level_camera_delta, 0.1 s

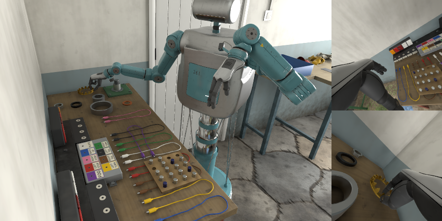R -476 686 1517, -36 93 1, -93 -36 2, 0, tips 15 37 123, 17 58 125, 6 45 63. L 195 363 753, 0 100 0, 62 0 78, 96, tips 15 12 123, 21 -106 124, 4 -106 125. Base. Camera 1578, 1 49 87, 100 -3 0

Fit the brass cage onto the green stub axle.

R500499500500500500500t503512496i501486494m500500500 L500500500
